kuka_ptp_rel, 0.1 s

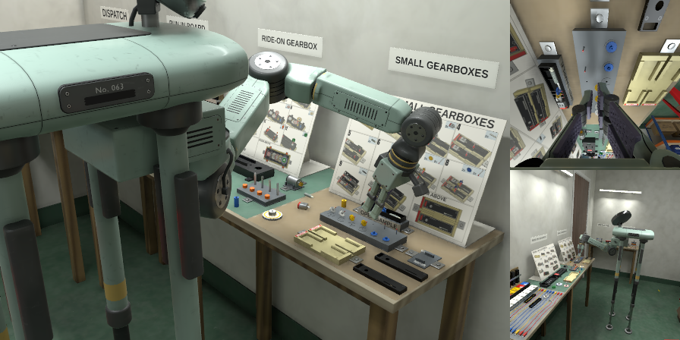R joints -30 114 97 107 76 100 17, 667 -89 72, 1 41 -91, -100 1 0, 8. Torso joints 607. Base. Camera -285 -774 628, 60 71 -37, 76 -65 -1

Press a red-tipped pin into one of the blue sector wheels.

PTP_REL {A1 -2.85, A2 -1.08, A3 -2.11, A4 0.30, A5 -0.55, A6 -2.11, A7 1.75}
GRIP(8.9)
